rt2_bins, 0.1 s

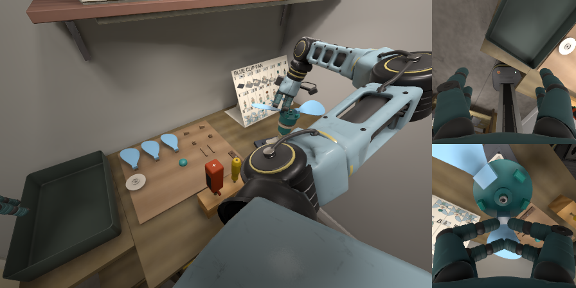R 145 -701 1021, 18 7 -98, -14 99 5, 9, tips 19 -13 108, 19 13 108, -19 5 108, -19 -5 108. L 510 46 1079, 0 0 -100, 0 -100 0, 112, tips 19 66 131, 19 -66 131, -19 -66 131, -19 66 131. Base. Head -62 45. Camera 90 -74 1404, 33 -62 -71, -88 -47 0

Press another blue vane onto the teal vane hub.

0 128 128 126 128 128 128 255 128 128 128 128 128 128 128 128 128 128 128 128 128 128 128 128 128 128 0 128 128 128 128 128 128 128 128 128 128 128 128 128 128 128 128 128
